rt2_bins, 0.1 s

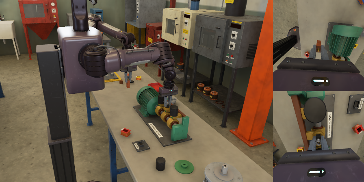R 546 2 183, 0 0 -100, -100 0 0, 15. L 377 263 272, 0 0 -100, 100 0 0, 15. Base. Camera -99 -1091 850, 34 84 -42, 93 -36 1

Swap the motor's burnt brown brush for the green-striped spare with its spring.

0 128 128 128 128 128 128 171 128 128 128 128 128 128 237 128 128 128
